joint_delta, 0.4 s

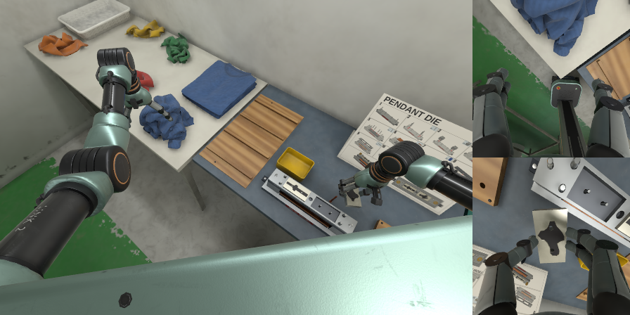R joints -30 66 113 57 -71 -53, 316 -441 132, 0 1 -100, 26 97 1, 40, tips 0 -28 145, 12 29 146, -12 29 146. L joints 51 0 48 0 -99 90, 657 237 219, 0 0 -100, 0 -100 0, 126, tips 0 75 145, 12 -74 147, -12 -74 147. Torso joints 863. Base. Camera 120 -11 807, 50 -7 -87, -14 -99 0

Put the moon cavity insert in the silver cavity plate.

R492467592449438225485t500525490i500480494m500479494 L499500502500499500500
